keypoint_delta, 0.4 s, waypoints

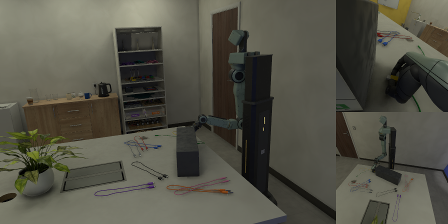R 104 827 2004, -14 93 -33, -92 0 38, 2, tips 23 40 128, 25 69 130, 8 52 78, -13 50 70. Base. Camera 1574, -1 26 97, 100 5 0

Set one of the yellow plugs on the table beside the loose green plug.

R501494500496500501504500498t501512495i502489494m500502497r500502497 B500500500
